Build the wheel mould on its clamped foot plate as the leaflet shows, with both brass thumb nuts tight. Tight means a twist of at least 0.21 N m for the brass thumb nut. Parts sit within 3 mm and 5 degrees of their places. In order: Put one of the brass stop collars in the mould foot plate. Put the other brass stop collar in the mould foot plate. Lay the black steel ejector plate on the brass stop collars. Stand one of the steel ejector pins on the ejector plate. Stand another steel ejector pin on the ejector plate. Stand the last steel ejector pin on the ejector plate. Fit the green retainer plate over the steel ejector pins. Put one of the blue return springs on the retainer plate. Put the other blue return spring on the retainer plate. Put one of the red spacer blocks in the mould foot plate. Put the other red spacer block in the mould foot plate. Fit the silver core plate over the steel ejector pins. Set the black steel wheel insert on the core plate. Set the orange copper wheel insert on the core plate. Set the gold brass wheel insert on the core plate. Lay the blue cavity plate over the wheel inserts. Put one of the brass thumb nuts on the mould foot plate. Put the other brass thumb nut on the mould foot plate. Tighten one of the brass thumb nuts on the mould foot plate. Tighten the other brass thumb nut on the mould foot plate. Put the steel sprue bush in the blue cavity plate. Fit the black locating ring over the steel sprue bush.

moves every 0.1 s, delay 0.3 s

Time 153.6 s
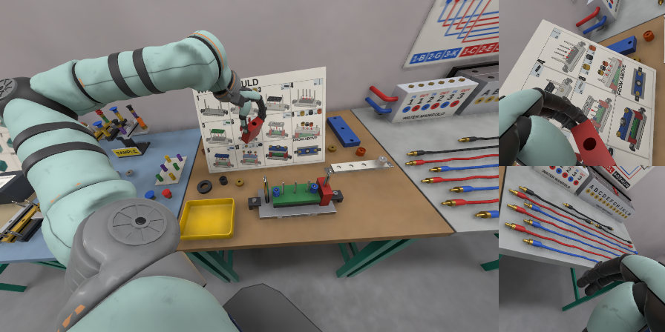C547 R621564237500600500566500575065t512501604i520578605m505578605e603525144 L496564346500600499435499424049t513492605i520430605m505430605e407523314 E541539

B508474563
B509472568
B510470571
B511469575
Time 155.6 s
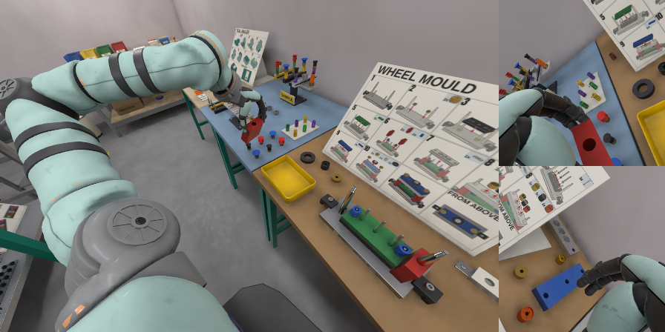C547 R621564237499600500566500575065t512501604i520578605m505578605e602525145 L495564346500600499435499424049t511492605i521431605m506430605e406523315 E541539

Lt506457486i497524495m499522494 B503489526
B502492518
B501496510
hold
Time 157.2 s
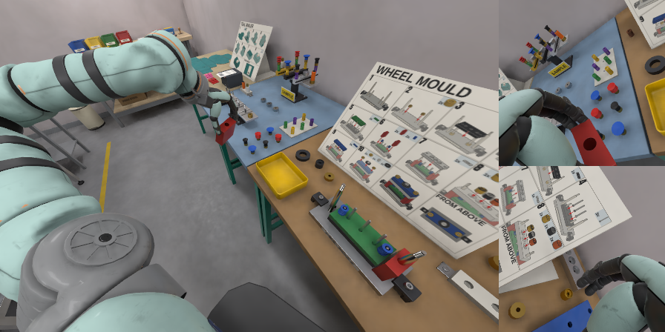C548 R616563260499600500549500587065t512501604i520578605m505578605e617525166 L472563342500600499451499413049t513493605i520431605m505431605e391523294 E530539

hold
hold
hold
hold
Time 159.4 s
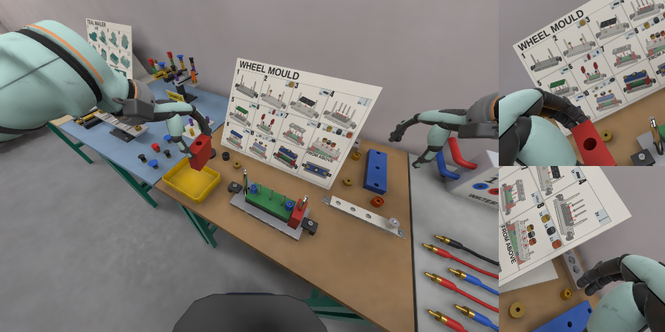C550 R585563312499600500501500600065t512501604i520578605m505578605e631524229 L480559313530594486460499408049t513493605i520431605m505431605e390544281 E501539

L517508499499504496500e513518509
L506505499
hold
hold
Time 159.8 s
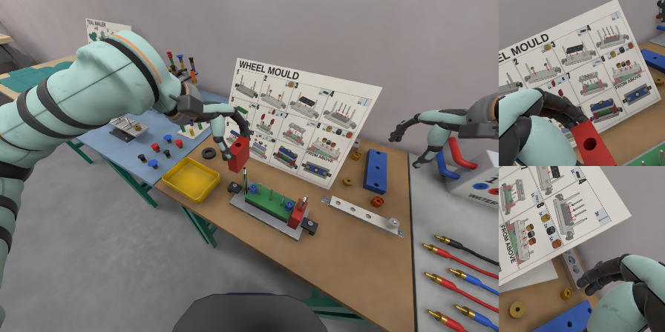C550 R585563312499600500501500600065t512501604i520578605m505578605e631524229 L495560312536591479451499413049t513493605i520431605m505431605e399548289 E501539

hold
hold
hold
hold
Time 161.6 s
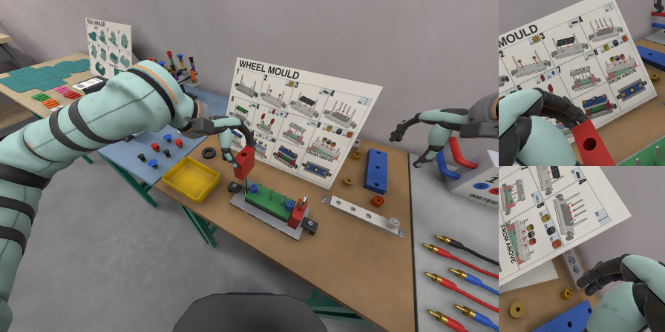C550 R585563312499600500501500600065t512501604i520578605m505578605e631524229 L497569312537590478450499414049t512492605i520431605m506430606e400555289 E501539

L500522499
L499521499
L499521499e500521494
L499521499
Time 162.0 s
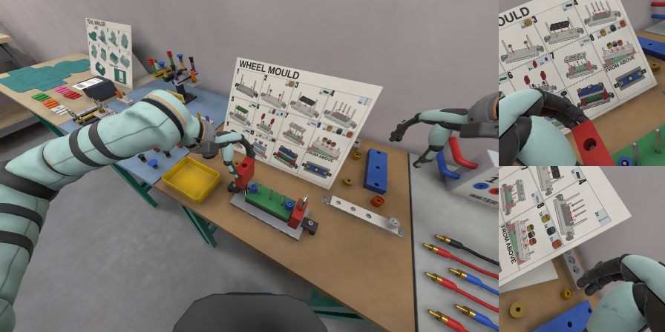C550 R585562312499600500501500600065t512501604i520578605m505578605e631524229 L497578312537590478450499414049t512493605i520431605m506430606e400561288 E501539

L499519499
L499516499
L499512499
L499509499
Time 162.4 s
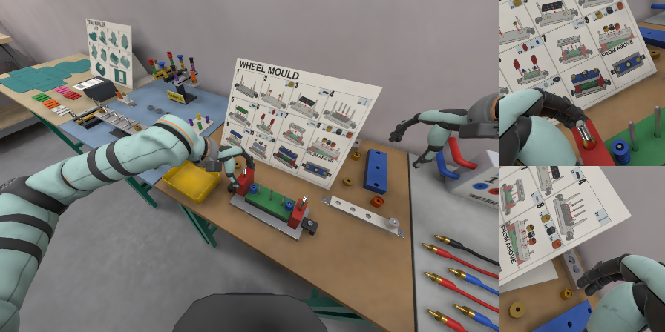C550 R585563312499600500501500600065t512501604i520578605m505578605e631524229 L497588312537590478450499414049t512493605i520431605m506430606e399569285 E501539

L499506499
L499502499t506457486m498522494
hold
hold
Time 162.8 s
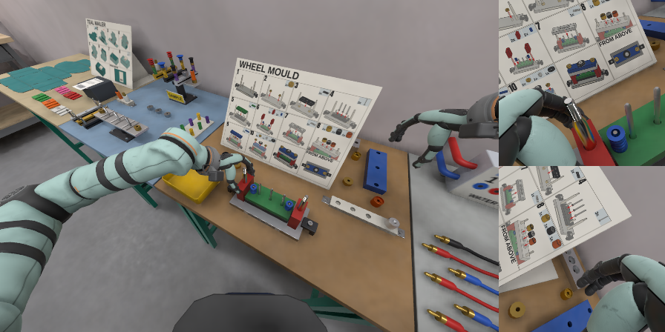C550 R585563312499600500501500600065t512501604i520578605m505578605e631524229 L497594312537590478450499414049t512493605i520431605m506430606e399574283 E501539

L499500499t502477496i499512498m500511498
Lt499500500i501500500m501500500
Lt499501500i500499500m501499500
Lt499501500i500498500m501498500
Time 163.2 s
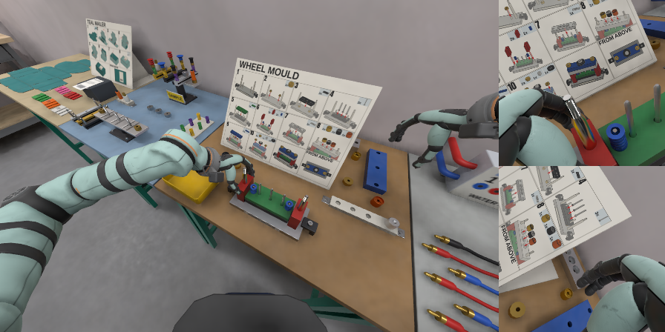C550 R585563312499600500501500600065t512501604i520578605m505578605e631524229 L497595313537590478450500414050t514493605i520431605m505431606e399574283 E501539

Lt499501500i500498500m500498500
Lt499502500i500498500m500497500
Lt499508499i500492500m500492500
L500498499t500506499i500492500
Lt500503500i500495500m500496500
Lt500499500i500501500m499500499
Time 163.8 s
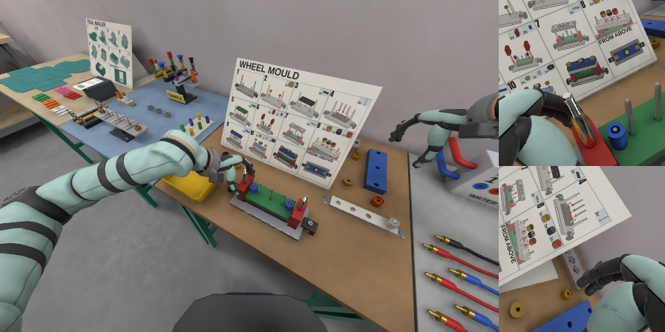C550 R585563312499600500501500600065t512501604i520578605m505578605e631524229 L497595312537590478450499414056t513496605i520428605m506427606e399574283 E501539

R502503505t500498500i500502500m500502500 L499491499i500502500
R506511516 L498479499500499500500t500498500
R511519526m500501500 L491471499501497502500
R514524533 L480469499502494504500
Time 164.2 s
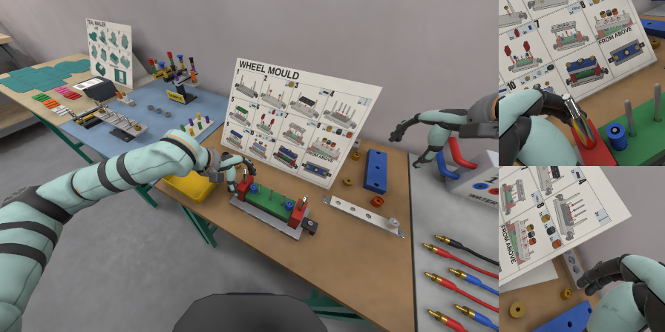C550 R585563312499600500501500600065t512501604i520578605m505578605e631524230 L497595313537590478450499414066t512501604i520422605m505422605e399573283 E501539

R516526536 L469471499503493505500
R515526537 L459475499503492507500
R514526535501501501500 L454478499503492507500
R514523533502504503500 L452482499503492507500
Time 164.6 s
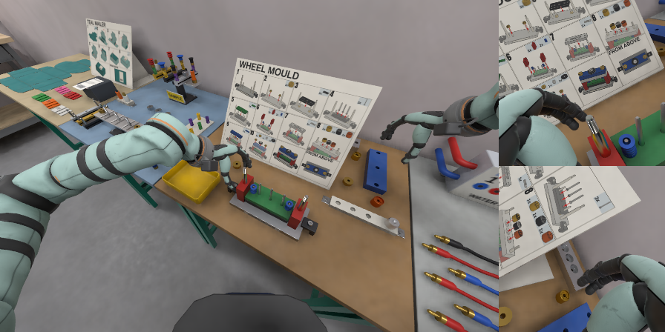C550 R590571323499600499501501600068t512499604i520580605m505580605e629520236 L493584313535592481454499411065t512500604i520423605m505422605e396565284 E501539

R513520529502507506500 L451484499502491508500e474478470
R512519527502510510500 L451486500502491508500
R511518526503512512500 L451487500502491508500
R509517526503512512500 L451488500501491508500
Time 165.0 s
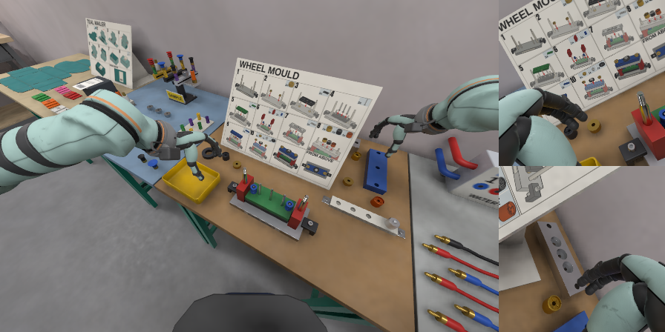C550 R597583339497600499504501600069t512499604i520580605m505579605e625518249 L474575313528596490466500406065t512500604i520423605m505422605e384551274 E501539

R508517526503512511500 L450487500501491508500
R507517527504513511500 L450487500501491508500
R504515527505513512500 L451488500501491508500
R500514527506513512500 L452488500501492508500
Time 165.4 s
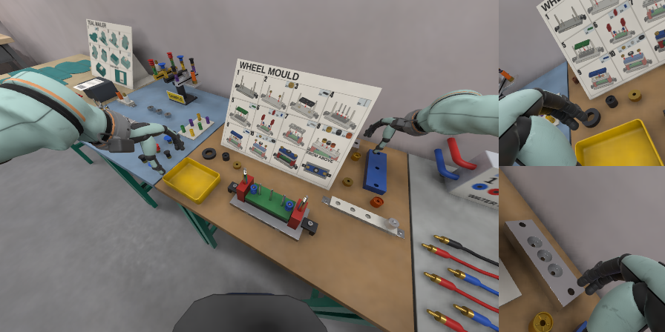C550 R601592351480598503520501598069t512499604i520580605m505579605e621521260 L452570314517598496479500402065t512500604i520423605m505422605e374541259 E501539

R493511526506512511500 L456489500501492508500
R485505523506512510500 L465491499500494506500
R476500520505510508500e485505518 L477493499500496504500
R468496518503505504500e486507517 L489497499
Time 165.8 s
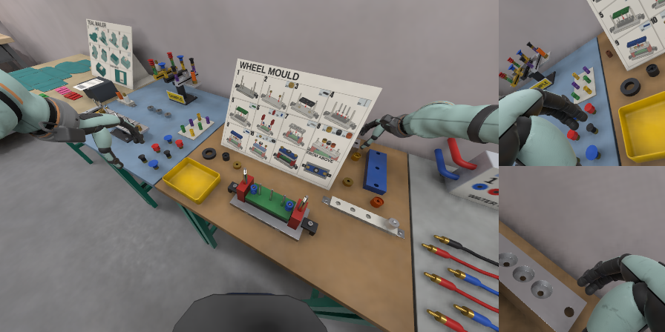C550 R602600364465593514538501593069t512499604i520580605m505579605e618528269 L430565314507600500492500400065t512500604i520423605m505422605e370529241 E501539

R471498514
R481504508
R490505504
R497502500 L501498498
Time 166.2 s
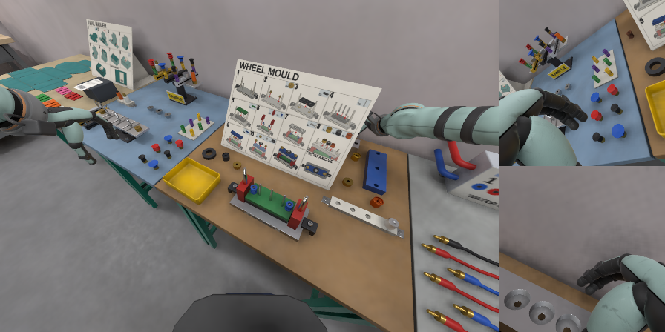C550 R590601375457587524549500587069t512499604i520580605m505579605e610530279 L419563315500600500498500400065t512500604i520423605m505422605e371523234 E501539

hold
R500498498
hold
hold
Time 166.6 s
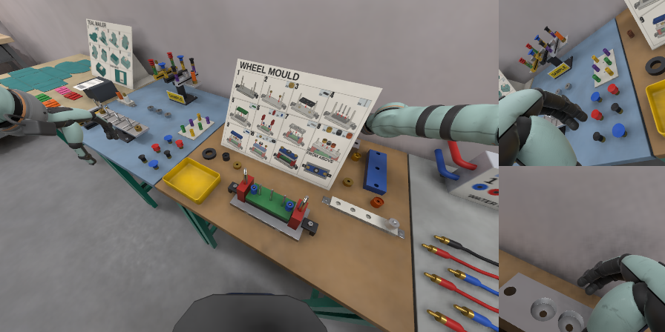C550 R587603376457587525550500587069t512499604i520580605m505579605e609531280 L420563315500600500498500400065t512500604i520423605m505422605e371523233 E501539

hold
R499499498
hold
hold
hold
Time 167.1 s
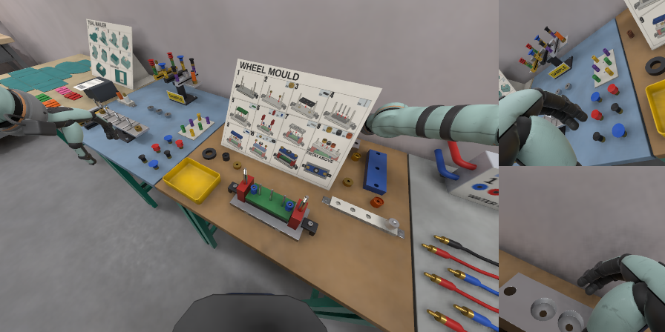C550 R586603376457587525550500587069t512499604i520580605m505579605e609531280 L420563315500600500498500400065t512500604i520423605m505422605e371523233 E501539

R500506498500500501500
R501513498
R502514498
R501511498
R500506499
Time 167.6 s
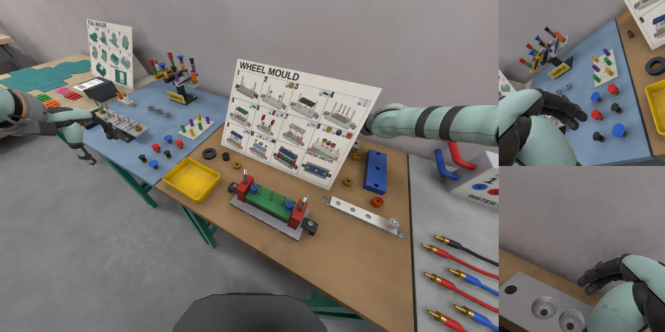C550 R586604376456587525550500587069t512499604i520580605m505579605e609532280 L420563315500600500498500400065t512500604i520423605m505422605e371523234 E501539

hold
R499498498
Rt500504500i500498500m500497500
Rt500507500i500495500m500495500
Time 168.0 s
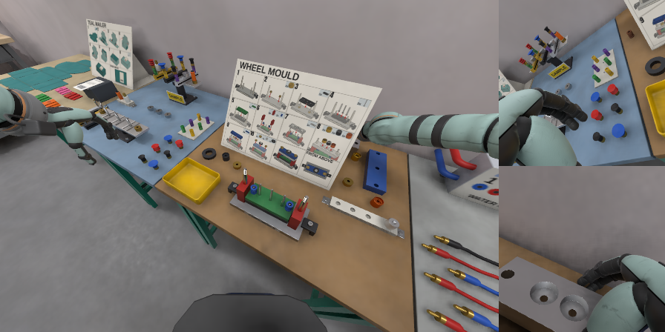C550 R587609376456586525550500587069t512499604i520580605m505579605e608536281 L420563315500600500498500400065t512500604i520423605m505422605e371523233 E501539

Rm500495500
Rt500506500i500495500m500495500
Rt500506500i500495500m500495500
Rt500506500i500495500m500495500
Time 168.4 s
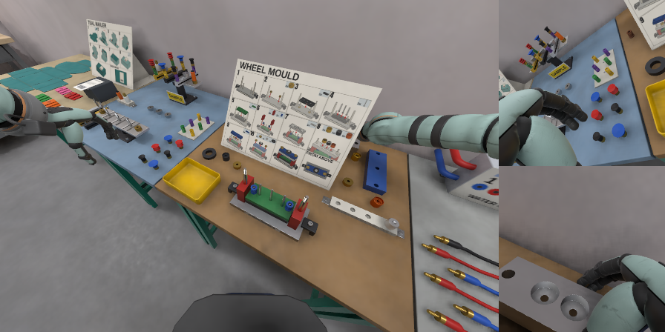C550 R587609376456586525550500587064t512501604i520578605m505577605e608536281 L420563315500600500498500400065t512500604i520423605m505422605e371523233 E501539

Rt500501500i501500500m501500500
Rt501516499i500493500m500493499
Rt502532494i499485499m500485497
Rt504544486i498478497m499478494
R501497498i498478497
R507488495t504543485i498477496m499477494
R515476490
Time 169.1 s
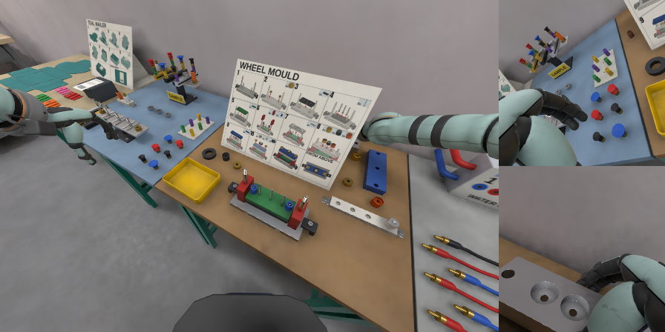C550 R587609376456586525550500587051t513509604i520572605m506572605e608536281 L420563315500600500498500400065t512500604i520423605m505422605e371523233 E501539

R525467483
R533461478
R537460476
R538462477
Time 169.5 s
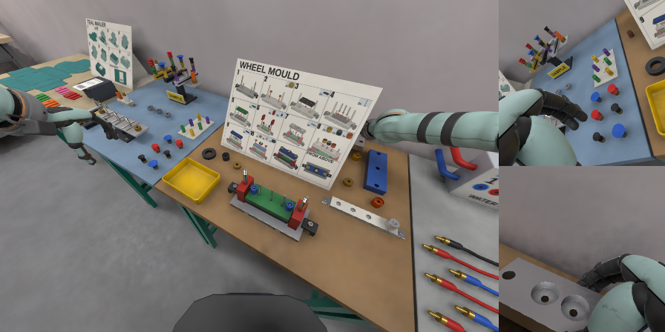C550 R592603373456587524550500587050t512510605i520572605m505572605e613531275 L420563314500600500498500400065t512500604i520423605m505422605e371522233 E501539

R537464478
R537464477
R538463477
R538462477
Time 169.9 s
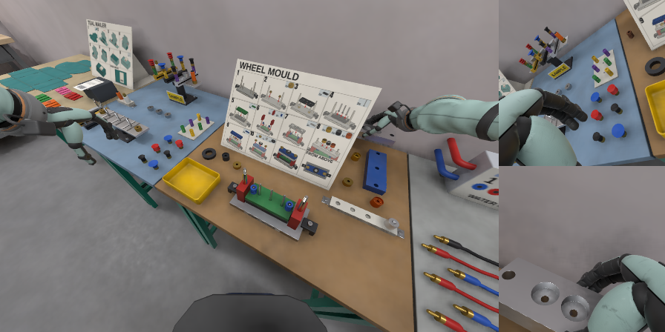C550 R608588364456587525550500587049t511510605i519572605m505572605e623527261 L420563315500600500498500400065t512500604i520423605m505422605e371523233 E501539

R538463477
R538463477
R538463477t506543484
R538463477
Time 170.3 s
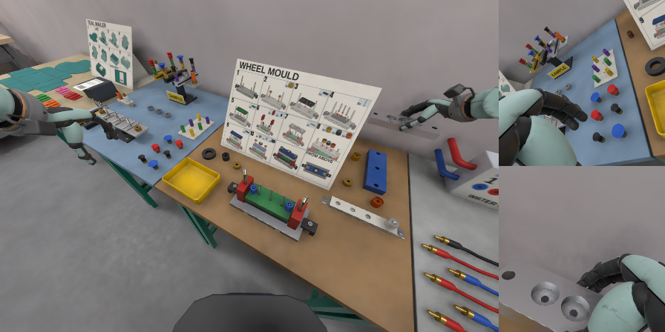C550 R625574355456587525550500587049t511510605i519572605m505572605e628526249 L420563315500600500498500400065t512500604i520423605m505422605e371523233 E501539

R538463477
R537463477
R537462477
R535462476
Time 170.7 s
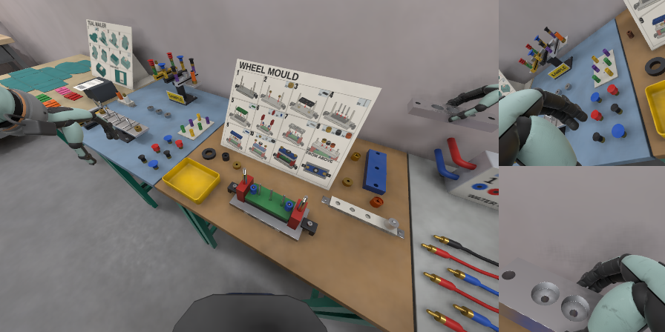C550 R640561346456586524550501587049t511510605i519572605m505572605e629525243 L420563315500600500498500400065t512500604i520423605m505422605e371523234 E501539

R528462475
R519464474
R501470476
R483478479
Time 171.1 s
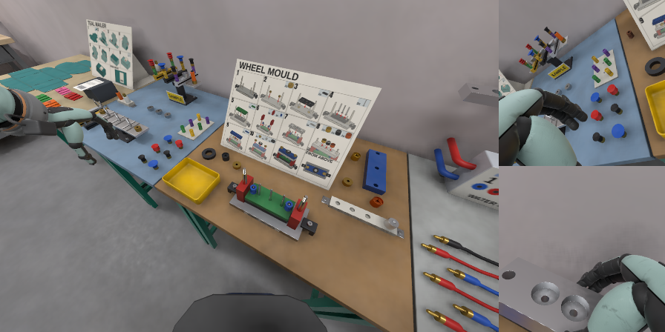C550 R658544335456586524550501587049t512510605i519572605m505572605e628523243 L420563315500600500498500400065t512500604i520423605m505422605e371523234 E501539

R465487483
R452495487
R445501492e504509473
R444505495
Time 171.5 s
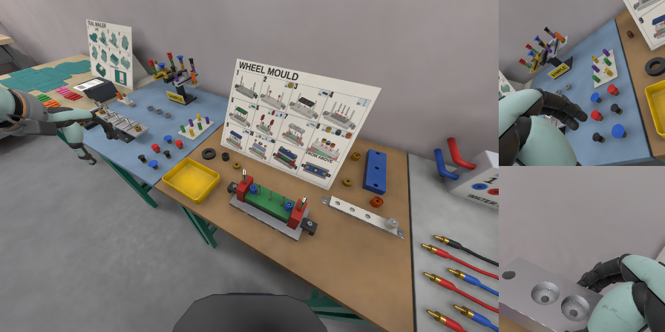C550 R656534326456587525550500587049t512510605i519572605m505572605e630522233 L419563315500600500498500400065t512500604i520423605m505422605e371523234 E501539

R444506497500498501500t507543484
R444506497500497501500
R444506496500496501500
R445506495500496500500
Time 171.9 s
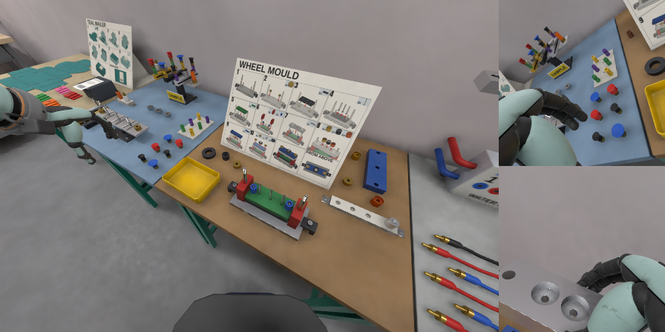C550 R636536324457587525550500587049t512510605i519572605m505572605e631525224 L420563315500600500498500400065t512500604i520423605m505422605e371523234 E501539

R444506496500496500500
R444507497500495501500
R445507497500495501500
R445507497500496501500
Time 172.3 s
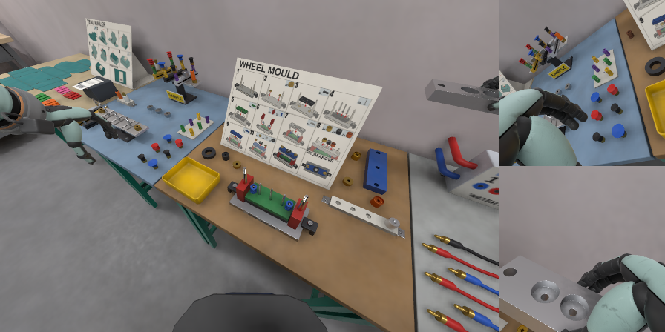C550 R609541322456587523546500589049t514510605i519572605m505571605e631525221 L420562315500600500498500400065t512500604i520423605m505422605e371523234 E501539

R445507496500496501500
R446507496500495500500t503543484
R446507496500495500500
R446507497500496501500e492489532
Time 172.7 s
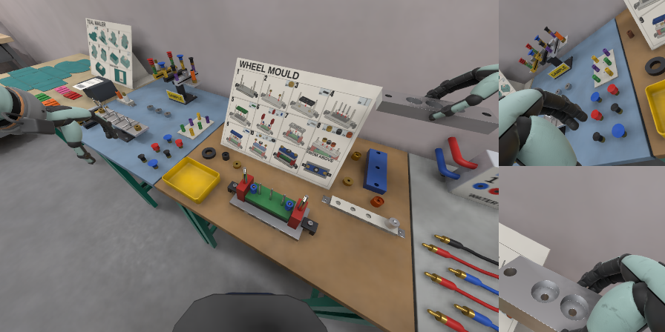C550 R585545322454587520540500592049t514510605i519572605m505571605e631523228 L420563315500600500498500400065t512500604i520423605m505422605e371523234 E501539

R446507497500496501500e488486535
R446506496500496500500
R447507496500496500500
R447507496501496501500
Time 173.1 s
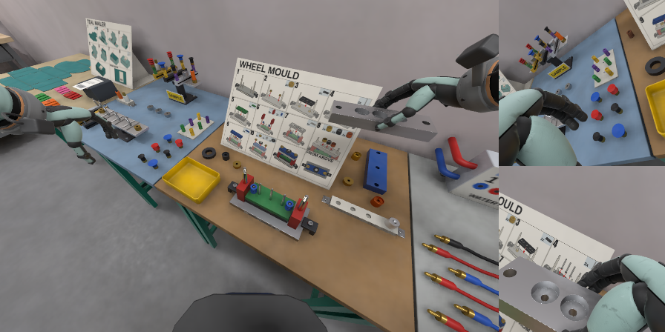C550 R561550321453587517534500594049t513510605i519572605m505572605e627518242 L420563315500600500499500400065t512500604i520423605m505422605e371523234 E501539

R447507496501497501500
R447507496500498500500
R447507496
R449507497e456488538
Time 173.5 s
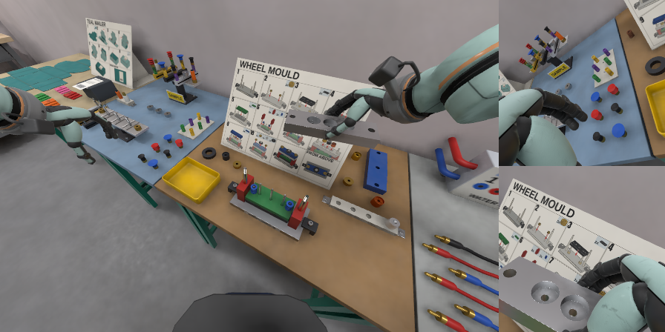C550 R540554320452587515529500596049t513510605i519572605m505572605e621514255 L420563314500600500499500400065t512500604i520423605m505422605e371523233 E501539

R457505497e461490529
R468503497e467495521
R484500497t503543484e484499511
R497498498e495500503
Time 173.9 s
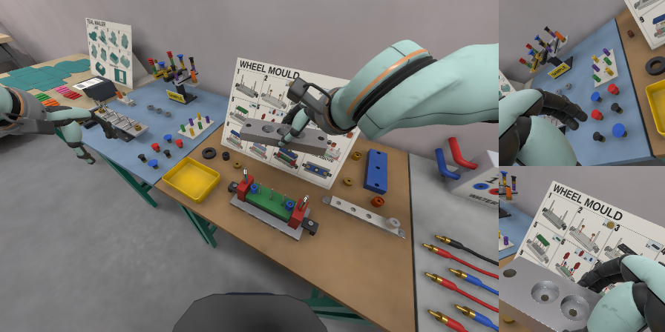C550 R517558319452587514528500596049t513510605i519572605m505572605e603509274 L420563314500600500499500400065t512500604i520423605m505422605e371523233 E501539

hold
hold
R501497499
hold
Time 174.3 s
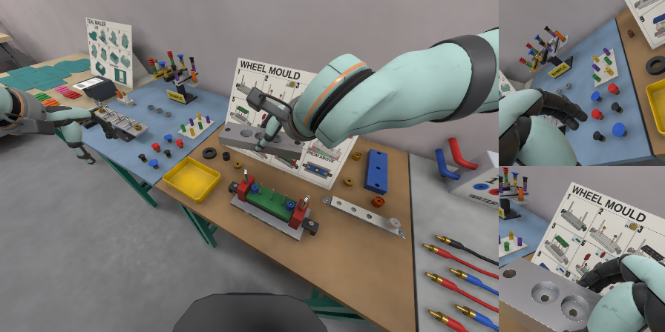C550 R508560318452587514528500596049t512510605i519572605m505572605e595507279 L420563314500600500498500400065t512500604i520423605m505422605e372523233 E501539

B498502496
B493510482
B487520464
B482528450
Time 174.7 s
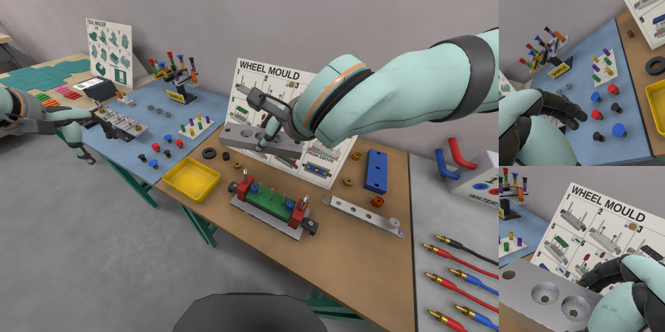C550 R508560318452587514528500596049t511510605i519572605m505572605e595507279 L420563314500600500498500400065t512500604i520423605m505422605e371523233 E501539

B479532443
B479531443
B482527451
B488519466
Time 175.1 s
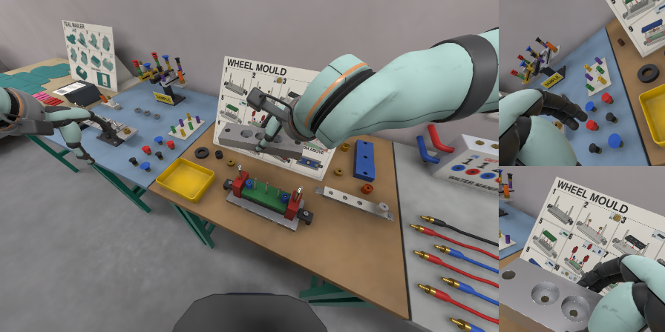C550 R507560318451586514528500596049t511510605i519572605m505572605e593506278 L419562314500600500499500400065t512500604i520423605m505422605e370522232 E501539

B495508484
hold
hold
hold
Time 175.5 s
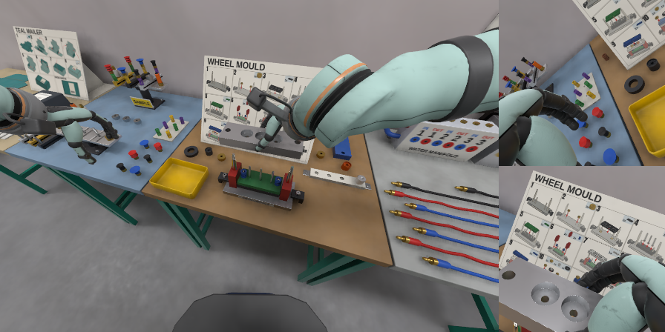C550 R508560319452587514527500596049t511510605i519572605m505572605e596507281 L420563315501600500499500400065t512500604i520423605m505422605e373523235 E501539

hold
hold
hold
hold
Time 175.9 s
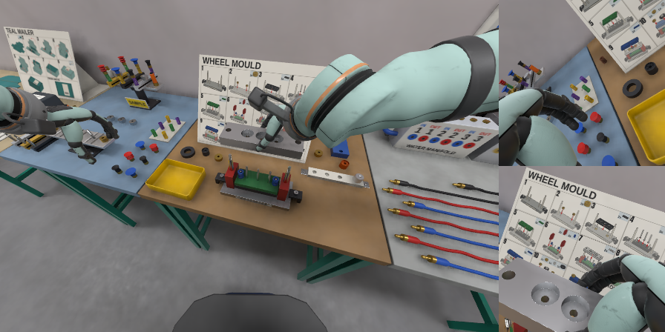C550 R508560318452586514528500596049t511510605i519572605m505572605e594507279 L420563314500600500498500400065t512500604i520423605m505422605e371522233 E501539

Rt506543484i499477496
hold
R501498498
R501508498
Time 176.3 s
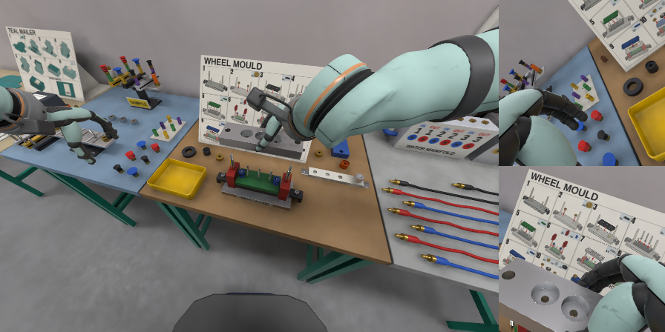C550 R508560318452587514528500596049t511510605i519572605m505572605e595507279 L420563314500600500498500400065t512500604i520423605m505422605e372523233 E501539

R502520498
R502523498
R502521499
R502512499
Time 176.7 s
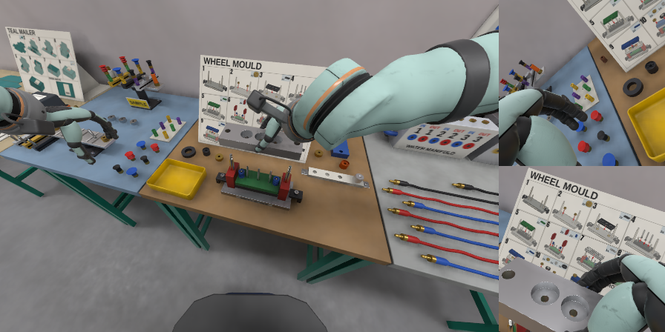C550 R508562318452587514528500596049t512510605i520572605m505572605e595508280 L420563314500600500498500400065t512500604i520423605m505422605e372523233 E501539

hold
R501497497
hold
hold
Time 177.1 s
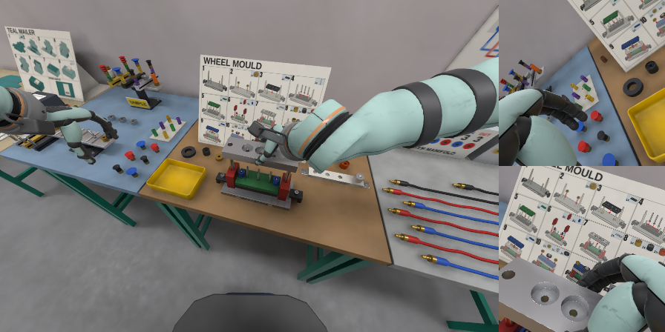C550 R508572318452586514528500596049t512510605i520572605m505572605e594513283 L420563314500600500498500400065t512500604i520423605m505422605e371522233 E501539

hold
R502497499t507543484
hold
R502497498
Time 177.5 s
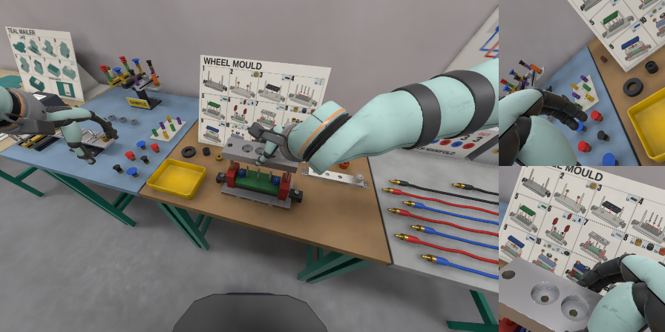C550 R508572318452587514528500596049t512510605i520572605m505572605e594513284 L420563314500600500498500400065t512500604i520423605m505422605e372523233 E501539

hold
hold
R500501499501498500500
R500505499501496500500
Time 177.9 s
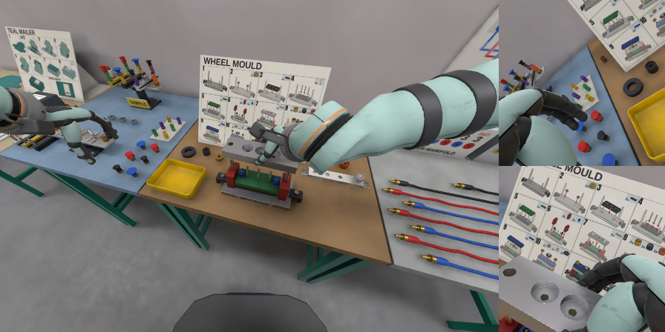C550 R508572318452587514528500596049t514510605i520572605m505572605e594513283 L420563314500600500498500400065t512500604i520423605m505422605e371523233 E501539

R500506499
R501506499
R501507499
R501509498
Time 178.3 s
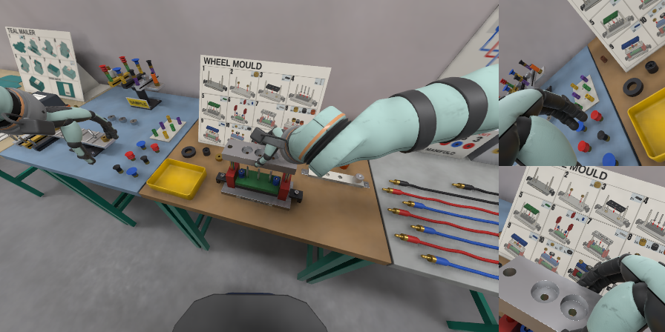C550 R508574318451587513524499597049t514510605i520572605m505571605e595515284 L420563314500600500498500400065t512500604i520423605m505422605e372523233 E501539

R501512498t503543484
R501513498
R502514499
R502514499
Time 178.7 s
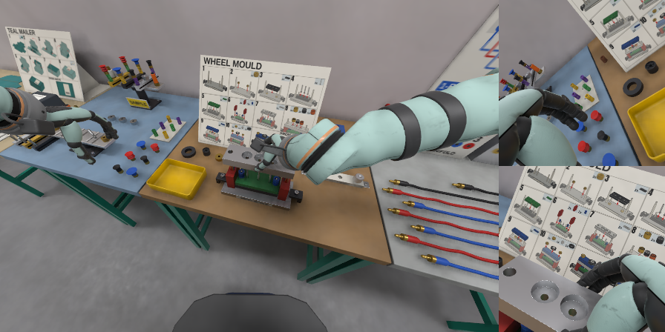C550 R508579318451587513524499597049t514510605i520572605m505571605e594518286 L420563314500600500498500400065t512500604i520423605m505422605e372523233 E501539

R501512499
R501509499
R501507499
R501506499e497504502
